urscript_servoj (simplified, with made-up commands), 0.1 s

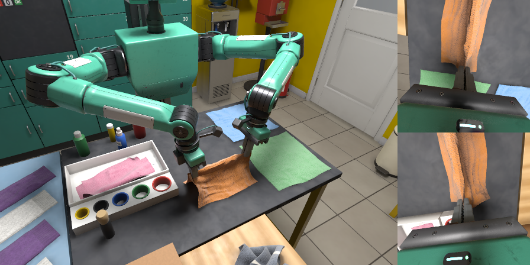R joints 108 29 -111 88 -69 72 -37, 643 -109 91, 0 14 -99, 100 2 0, 3. L joints 104 29 -105 89 -73 75 -32, 641 94 93, 1 -14 -99, -100 -2 0, 2. Torso joints 503. Base. Camera 1124 -344 667, -70 37 -61, 46 89 1
right: servoj([1.8809, 0.5025, -1.9319, 1.5414, -1.2057, 1.2640, -0.6453])
right: rq_move(249)
left: servoj([1.8181, 0.4983, -1.8299, 1.5465, -1.2778, 1.3122, -0.5592])
left: rq_move(250)
set_torso([0.503])
set_base([0.000, 0.000, 0.0000])

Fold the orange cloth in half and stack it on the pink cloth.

right: servoj([1.9349, 0.5106, -1.9129, 1.5372, -1.1653, 1.3218, -0.6534])
right: rq_move(255)
left: servoj([1.8753, 0.4924, -1.8166, 1.5381, -1.2293, 1.3608, -0.5606])
left: rq_move(255)
set_base([0.000, 0.000, 0.0002])
